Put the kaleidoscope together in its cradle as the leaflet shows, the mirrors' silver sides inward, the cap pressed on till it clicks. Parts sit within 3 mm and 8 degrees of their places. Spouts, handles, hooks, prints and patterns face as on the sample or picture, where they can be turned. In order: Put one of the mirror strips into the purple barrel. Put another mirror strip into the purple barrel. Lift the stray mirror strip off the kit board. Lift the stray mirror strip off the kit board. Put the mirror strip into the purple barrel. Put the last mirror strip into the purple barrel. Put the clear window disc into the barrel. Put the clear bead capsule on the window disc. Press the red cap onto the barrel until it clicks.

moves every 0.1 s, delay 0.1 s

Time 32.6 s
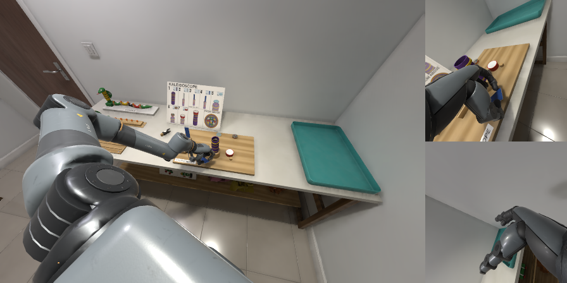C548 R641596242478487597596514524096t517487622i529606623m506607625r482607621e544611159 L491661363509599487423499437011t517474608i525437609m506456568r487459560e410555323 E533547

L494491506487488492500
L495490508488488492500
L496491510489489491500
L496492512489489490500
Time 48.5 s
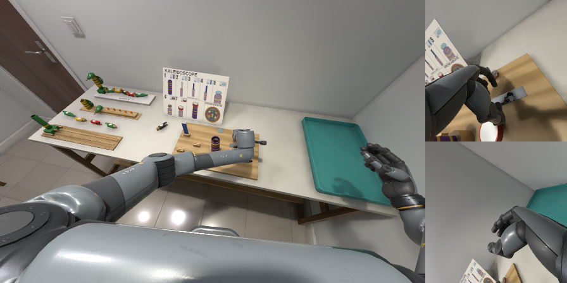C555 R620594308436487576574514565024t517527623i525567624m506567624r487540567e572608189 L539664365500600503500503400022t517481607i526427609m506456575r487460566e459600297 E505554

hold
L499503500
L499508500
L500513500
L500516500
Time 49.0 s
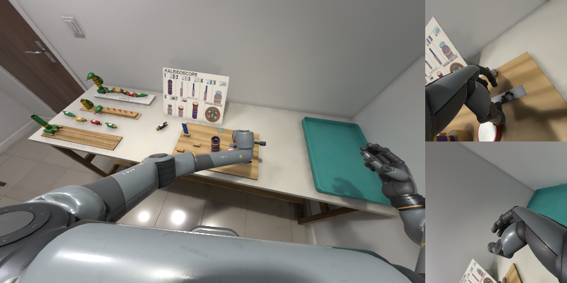C555 R620594308436487576574514565024t517527623i525567624m506567624r487540567e572608189 L539667365500600503500503400022t517481607i526427609m506456575r487460566e460600297 E505554

L499514500500499501500
L500510500t500498500i500502500
L500505500t500495500i499505500
L500502500
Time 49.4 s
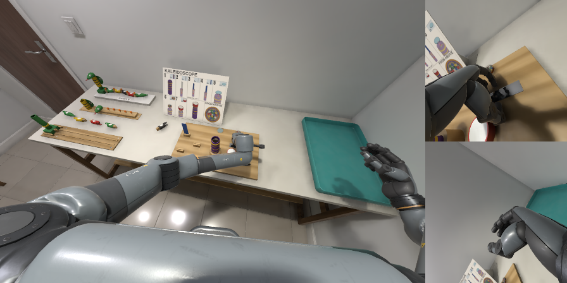C555 R620594308436487576574514565024t517527623i525567624m506567624r487540567e572608189 L539672365499600503501503400021t517480607i526428609m506456575r487460566e463600295 E505554

Li499505500
Lt500498500i499505500
Li499505500
Lt500498500i500505500
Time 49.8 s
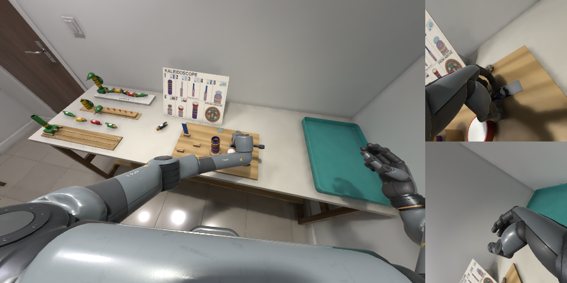C555 R620594308436487576574514565024t517527623i525567624m506567624r487540567e572608189 L539673365500600503501503400013t517475607i526435609m506456575r487460566e463601295 E505554

Lt500497500i500505500
Lt500499500i500501500
Lt500498499i500502499m500500499r500500499
Lt501497499i500503498m500500497r500500497
hold
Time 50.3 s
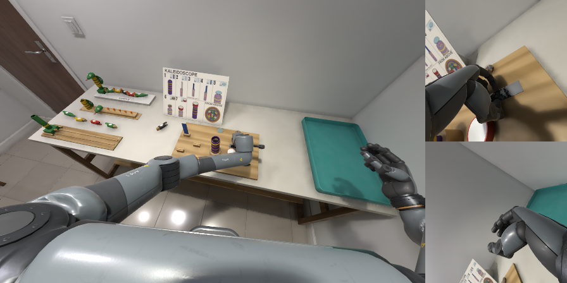C555 R620594308436487576574514565024t517527623i525567624m506567624r487540567e572608189 L539672365500600503501503400011t517474608i525437609m506456575r487460566e463601295 E505554

Lt500496499i499505498m500500497r500500497
Lm500500497r500500497
Lm500500497r500500497
Lm500500497r500500497
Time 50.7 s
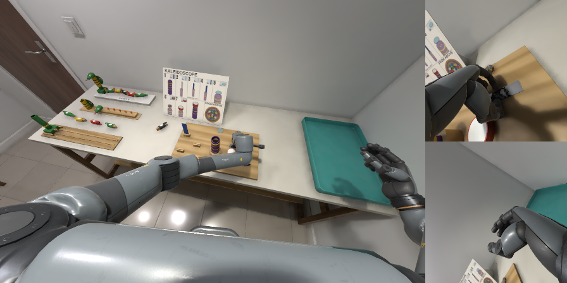C555 R620594308436487576574514565024t517527623i525567624m506567624r487540567e572608189 L539672365500600503501503400010t517474608i525437610m506456571r487460562e463601295 E505554

hold
Lm500500497r500499498
R498501502501500499500 L500498500
R495502504503499498500 L500495500
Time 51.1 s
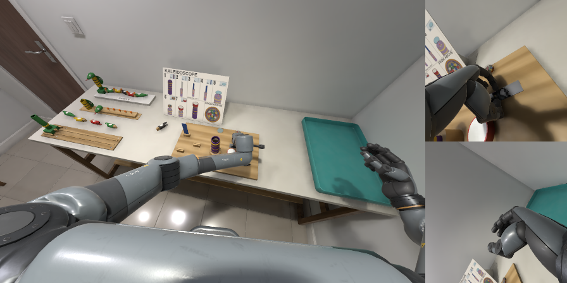C555 R620594308436487576575513565024t517527623i525567624m506567624r487540567e572608189 L539672365500600503501503400010t517474608i525437610m506456567r487459559e463601295 E505554

R490504507505497496500 L499492500
R486506510507496494500 L499489500m500499499r500499499
R483509514509495492500e498509515 L500484500
R479510517511494490500e502509516 L501479499500501499500
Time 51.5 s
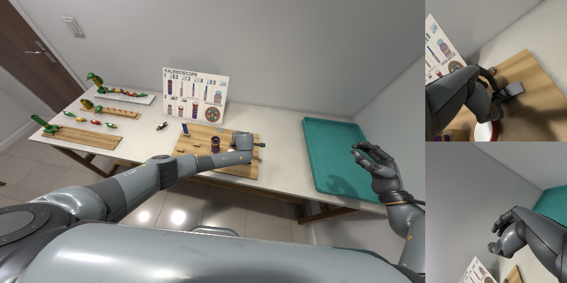C555 R615596311432485571572502569024t517527623i525567624m506567624r487540567e569612194 L539668365500600503501503400011t517474608i525437610m506456566r487458558e461600296 E505554

R478511517512493490500e503509518 L501477498498504498500
R477511517513493490500e503509521 L501478499496508498500
R476511518513493489500e506507521 L501479499494511496500
R477511519512494489500e505507523 L501479499492513495500
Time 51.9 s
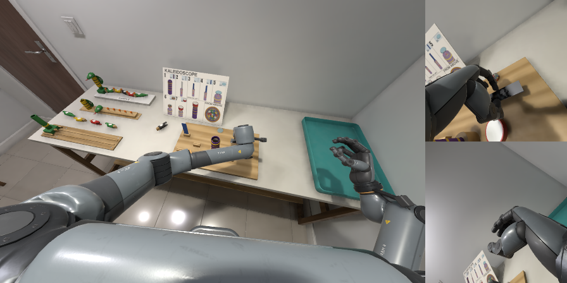C555 R605601319422484561563478575024t517527623i525567624m506567624r487540567e570616202 L539658365503600498492499400011t517474608i525437610m506455565r487458558e456599298 E505554

R477511518512494489500e502508527 L501479499491515495500
R476511518513493489500e504507528 L501478499491515495500
R477511518513493489500e508505526 L501479499491515494500
R477511519512493489500e509503527 L501480499491515494500
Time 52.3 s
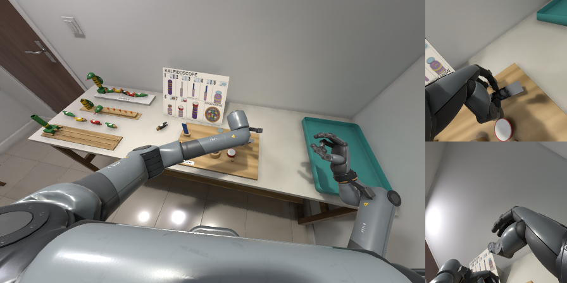C555 R594606326414487549549454574024t517527623i525567624m506567624r487540567e572619213 L540649363508598484470487405011t517474608i525437610m506455565r487458558e450596302 E505554

R477511518512493489500 L501481499490515494500
R476510518512493489500 L501482499490515495500
R476510518512493489500 L502483499491515495500
R476510518512493489500 L502484499491515494500
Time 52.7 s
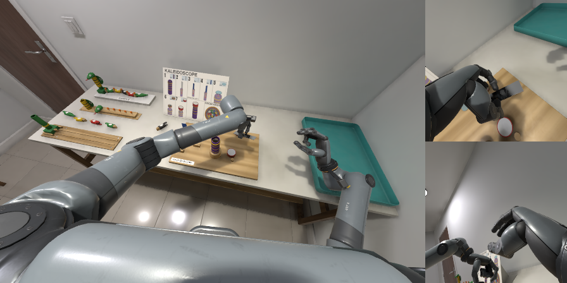C555 R584611334408494538532433567024t517527623i525567624m506567624r487540567e574621226 L541641362511594467448477418011t517474608i525437610m506455565r487458558e447592306 E505554

R476511518512494489500 L501485499491515494500
R476510518513494489500 L501486499491515495500
R477509518512493489500 L502488499492512496500
R477509517511493490500 L502490499494510496500
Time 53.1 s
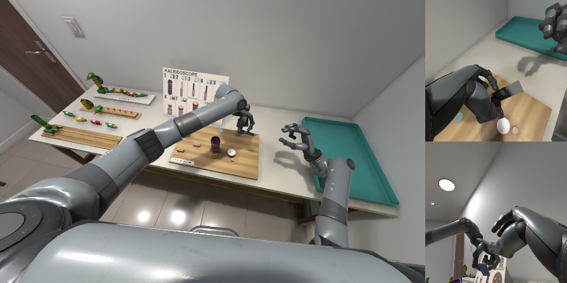C555 R573616342404503528513417555024t517527623i525567624m506567624r487540567e575620241 L541634361509588453429472435011t517474608i525437610m506455565r487458558e450586309 E505554

R476509514508495492500 L501493499496507497500
R475508511506497494500 L500495499498504499500
R481505507 L499498499499502500500
R488502503
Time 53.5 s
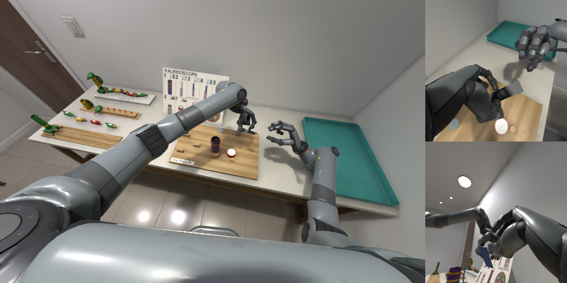C555 R563620348403511522500411545024t517527623i525567624m506567624r487540567e575618251 L541632361507585447423471444011t517474608i525437610m506455565r487458558e454583311 E505554

R494501501500500500500
hold
hold
hold
R497500500t500503500i500498500m500498500
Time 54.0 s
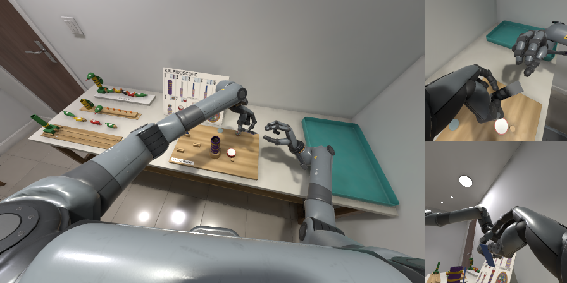C555 R560621348403511522500411545024t517527623i525567624m506567624r487540567e574618252 L541632361507585447422471444011t517474608i525437610m506455565r487458558e454583311 E505554

R492502501500500499500t500504500i500496500m500495500e501501499
R484504503t500504500e503500498
R480505505500499498500t500504499m500498499r500500499e502500499
R480506505t500501500i500499500m500499500e499500501
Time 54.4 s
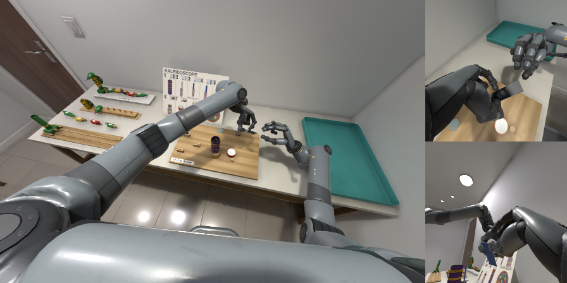C555 R557622349403512522499411545017t517530623i525564624m506563624r487540567e574618252 L541632361507585447422471444011t517474608i525437610m506455565r487458558e454583311 E505554

R482505504t500503499i500498499m500498499e496501501
R487503502t501509498i500496499m500495499r500500497e497500500
R492502501t500501500i500499500m500500501r500500501e501500499
R496502501t500504499i500498500m500499500r500500499
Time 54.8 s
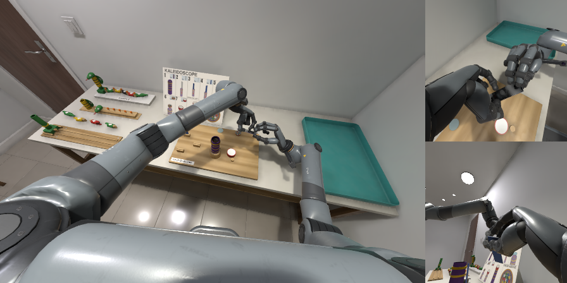C555 R549624351403513521498411545010t517534622i525561624m506561623r487540566e573618252 L541632361507585447422471444011t517474608i525437610m506455565r487458558e454583311 E505554

Rt499494502i500502501m500503501r500500502
hold
Rt500498501i500499500m500498500
R500499499t500505500i500496500m500495500
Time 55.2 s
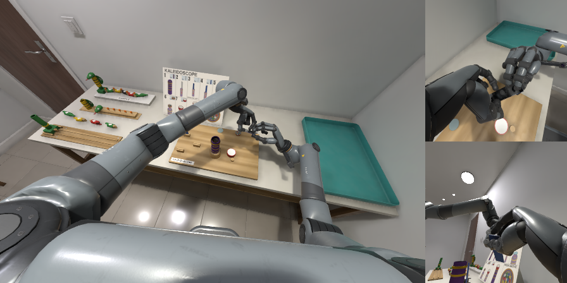C555 R548624351403513521498411545013t516533623i525562624m506562624r487540567e573618252 L541631361507585447422471444011t517474608i525437610m506455565r487458558e454583311 E505554

hold
Rt500505500i500496500m500495500
R500500500t500504500i500495500m500495500
Rt500504500m500495500 Lt502496498
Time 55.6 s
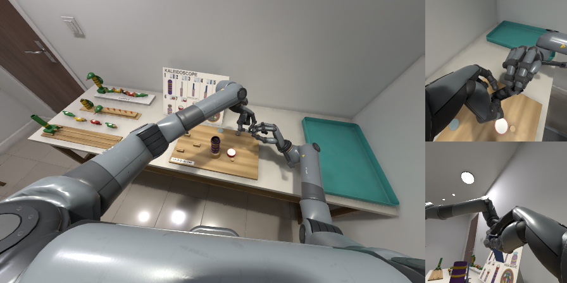C555 R548624351403513521498411545004t517537624i524558625m506557624r487540567e574618252 L541631361507585447422471444011t517474608i525437610m506455565r487458558e454583311 E505554

Rt500504500i500495500m500496500
Rt501504498i500498499m500499499r500500499
Rt502512496i500495498m500496497r500500497
Rt503519492i499492496m500493495
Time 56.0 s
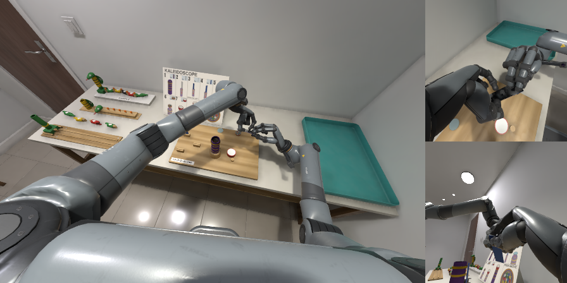C555 R548624351403513521498411545000t516538624i524554625m506553625r487540567e574618252 L541631361507585447422471444011t517474608i525437610m506455565r487458558e454583311 E505554

Rm500492495r500500497
Rt502519492i499491496m500491496r500500497
Rt502518493i499490496r500500497
Rr500500497
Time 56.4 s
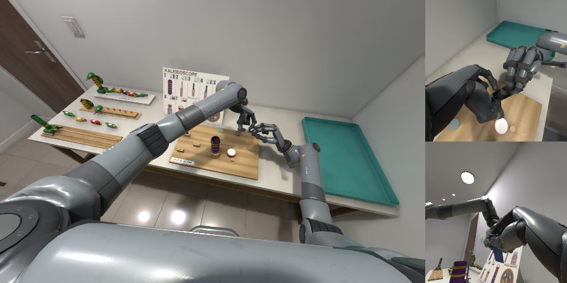C555 R548624351403513521498411545000t517541623i524555624m506553624r487540562e574618252 L541631361507585447422471444011t517474608i525437610m506455565r487458558e454583311 E505554

Rr500500497
hold
Rr500501498
Lt501497498i500504498
Lt500499499i500501499
